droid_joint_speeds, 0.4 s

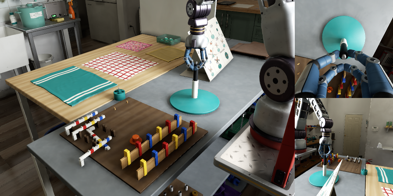R joints 24 22 118 1 40 139, 651 -186 1053, -1 1 -100, -95 -30 1, 13, tips 18 -14 146, 18 15 146, -18 4 142, -18 -5 143. Torso joints 511. Base. Camera 78 735 1499, 60 -63 -49, -74 -67 -4

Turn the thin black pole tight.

[-0.02, 0.02, -0.05, -0.01, 0.01, 1.12, 1.00, 0.000, 0.000, 0.000, 0.000, 0.000, 0.000, 0.000, 0.000, 0.000, 0.000, 0.000, 0.000, 0.000, 0.000, 0.000, 0.000]
